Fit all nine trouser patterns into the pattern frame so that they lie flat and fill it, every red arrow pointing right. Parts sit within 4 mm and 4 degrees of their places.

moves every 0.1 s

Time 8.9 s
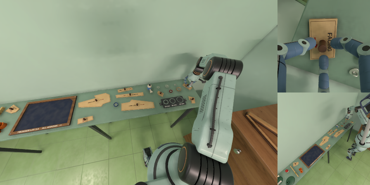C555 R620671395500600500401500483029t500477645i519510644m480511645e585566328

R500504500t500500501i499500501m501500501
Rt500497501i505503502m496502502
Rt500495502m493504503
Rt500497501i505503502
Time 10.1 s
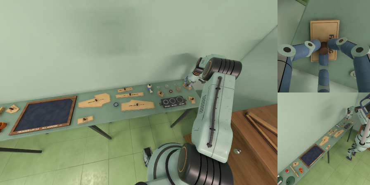C555 R620672396500600500401500483015t500485647i514508647m486508647e585567328

Rt500505500i495497500m505497500
Rt500501499i498499499m502499499
Rt500504497i494497496m506497496
R500497500m507496496
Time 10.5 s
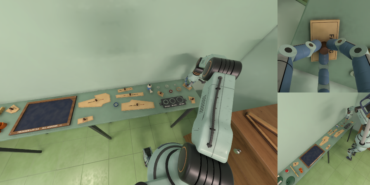C555 R620672396500600500401500483011t500487646i512507647m488507647e585567328

R500491500m506497497
R500481500i495497498
R498474499500501500500t500504499
R490470498500504500500
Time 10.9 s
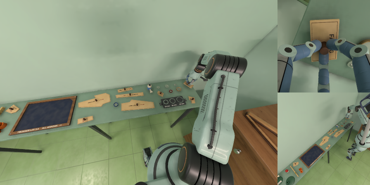C555 R620665396500600501401500484011t500487646i513507647m489507647e584563326

R480472496499508500500
R467479495499513500500
R455487493500519500500
R446494491500522501500
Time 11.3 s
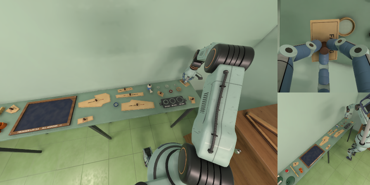C555 R604655393501600501400501507011t500487647i513507647m489507647e576551323

R441498490500524501500
R440500490499525501500
R439500490499525501500
R439500491500525500500
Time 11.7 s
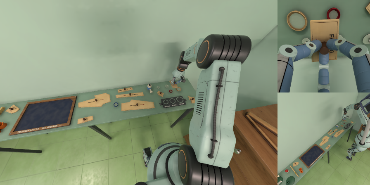C555 R577655389500600500410500543011t500487647i513507647m489507647e563542320

R440500491500525500500
R440500490499526501500
R440500490499526501500
R440500490500525501500
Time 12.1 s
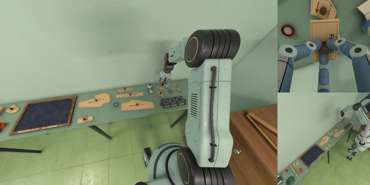C555 R550655385501600500433500574011t500487647i513507647m489507647e550538318

R439499490500525501500
R440500490500525501500
R440500491500525501500
R440500491500526501500
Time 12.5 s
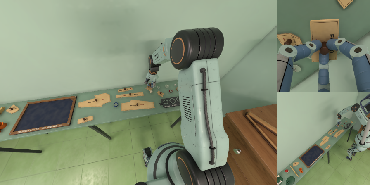C555 R524655382501600501465500593011t500487647i513507647m489507647e537536316

R440500490499526501500t500504498i494498497m505496497
R441500490499525501500
R440500490500525501500
R440500490500525501500
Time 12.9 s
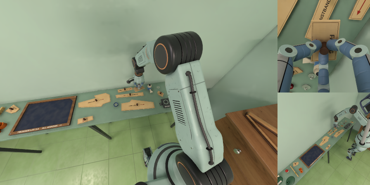C555 R498655378501600500502500600011t500487646i512507646m488506647e525538314

R441500491500525501500
R446500492500523501500
R455500493500519500500
R469500495500513500500
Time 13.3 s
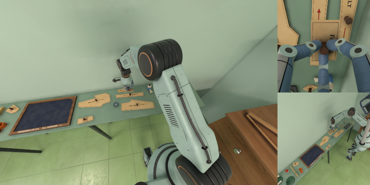C555 R478655375501600500530500595011t500487646i512507646m488506647e514543313

R481500497500508501500
R491500499
hold
Ri495496497
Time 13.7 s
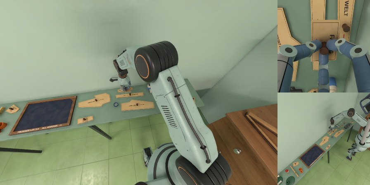C555 R472655374500600500537500593011t500487646i512507646m488506647e511544313

hold
hold
B500501500
Rt500503498i496498498m504498498 B500502500
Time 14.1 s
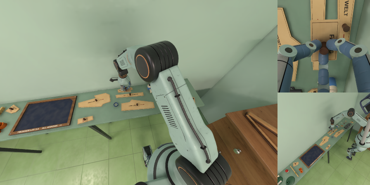C555 R472655374500600500537500593011t500487647i512507646m488506647e511544313

B500504500
B500506500
B500509500
B500510500
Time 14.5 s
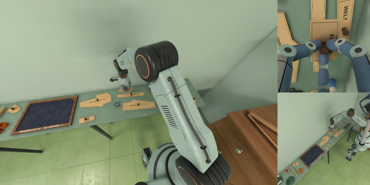C555 R472655374500600500537500593011t500487646i512507646m488506647e511544313

B500512500
B500513500
B500515500
B500517500
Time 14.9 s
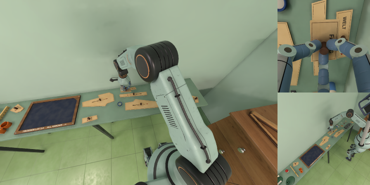C555 R472655374500600500537500593011t500487646i512507646m488506647e511544313

B500519500
B501520500
B501521500
R500500500 B500523500
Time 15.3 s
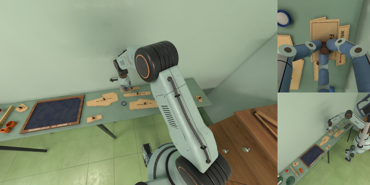C555 R472655374500600500537500593011t500487646i512507646m488506647e512544313

B500525500
B500526500
B500527500
B500529500
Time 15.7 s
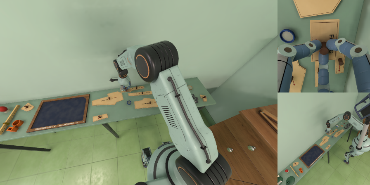C555 R472655374500600500537500593011t500487646i512507646m488506647e513544313

B500530500
B500531500
B501532500
B501533500
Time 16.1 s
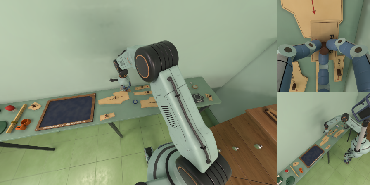C555 R473655374500600500537500593011t500487646i512507646m488506647e513544313

B500534500
B500536500
B500537500
R500500500 B500537500
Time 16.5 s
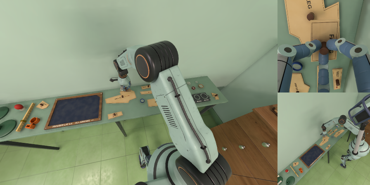C555 R473655374500600500537500593011t500487646i512507646m488506647e513544313

B500537500
B501538500
B501539500
B500540500
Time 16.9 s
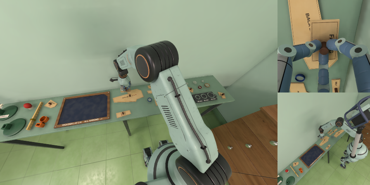C555 R473655374500600500537500593011t500487646i512507646m488506647e514544313

B500541500
B500540500
B501541500
B501541500
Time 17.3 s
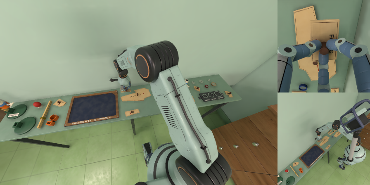C555 R472655374500600500537500593011t500487646i512507646m488506647e513544313

B500541500
B500541500
B500541500
B500541500
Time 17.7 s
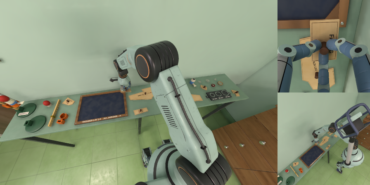C555 R473655374500600500537500593011t500487646i512507646m488506647e514544313

B501541500
B501540500
B500540500
B500539500
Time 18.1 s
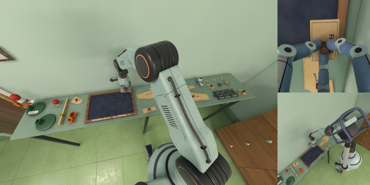C555 R473655374500600500537500593011t500487646i512507646m488506647e514544313

B500538500
B500538500
B501538500
B501537500
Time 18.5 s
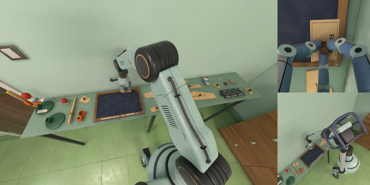C555 R473655374500600500537500593011t500487646i512507646m488506647e513544313

B500536500
B500535500
B500534500
B500532500
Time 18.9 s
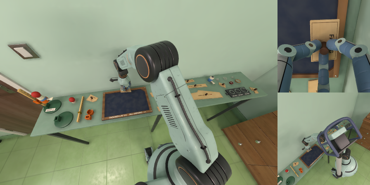C555 R473655374500600500537500593011t500487646i512507646m488506647e513544313

B500531500
B501530500
B501529500
B500528500
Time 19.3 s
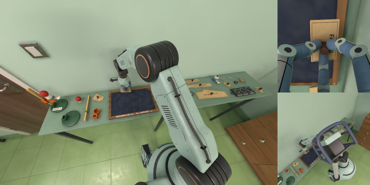C555 R473655374500600500537500593011t500487646i512507646m488506647e513544313

B500527499
B500525499
B500524500
Rt500503499m504497497 B500522501
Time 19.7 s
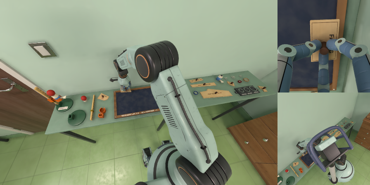C555 R473655374500600500537500593011t500487646i512507646m488506647e511544313

B500521500
B500519500
B501517500
B501516500
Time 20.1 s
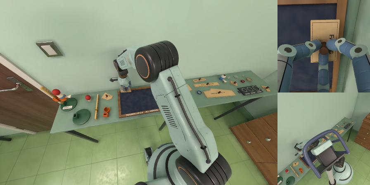C555 R473655374500600500537500593011t500487646i512507646m488506646e512544313

B500514500
B500512500
B500510500
B500509500
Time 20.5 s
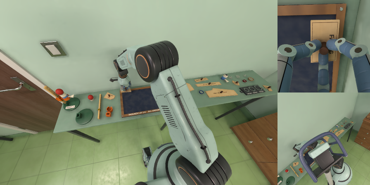C555 R473655374500600500537500593011t500487646i512507646m488506646e511544313

B500507500
B500505500
B500503500
hold
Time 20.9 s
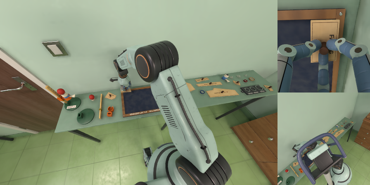C555 R473655374500600500537500593011t500487646i512507646m488506646e512544313

hold
R505503501
R510506502
R510512502i496497498m504498499
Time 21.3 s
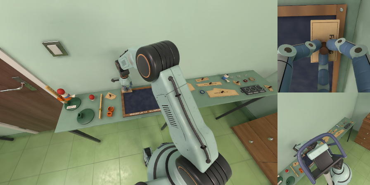C555 R475657375500600500537500593011t500487646i512507646m488506646e512544313

R507516501
R504519501
R502518500
R501514500
